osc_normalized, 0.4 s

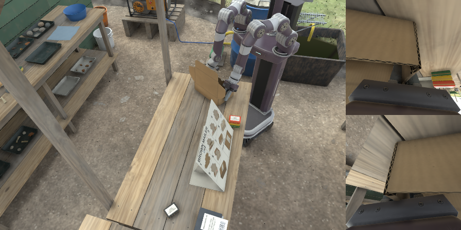R 519 -116 25, 53 -10 -84, -4 99 -15, 27. L 512 127 35, 55 7 -83, -4 100 5, 14. Base. Camera 1428 930 1288, -33 -56 -76, -80 59 -8

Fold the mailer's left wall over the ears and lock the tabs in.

[0.000, 0.000, 0.000, 0.000, 0.000, 0.000, 0.43, -0.002, 0.014, -0.023, 0.059, 0.005, 0.001, 0.37, 0.000, 0.000, 0.000]
